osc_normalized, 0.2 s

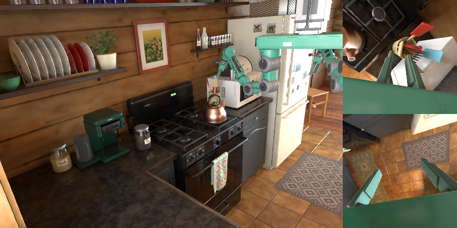R 545 63 335, -3 24 -97, 99 -9 -5, 104. L 144 737 330, -4 43 -90, 89 43 17, 28. Base. Camera -1701 -371 816, 69 63 -36, 65 -75 -8

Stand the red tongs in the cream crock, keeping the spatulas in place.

[0.000, 0.000, 0.000, 0.000, 0.000, 0.000, -1.00, 0.010, -0.205, 0.140, 0.071, 0.113, -0.167, -0.18, 0.000, 0.000, 0.000]
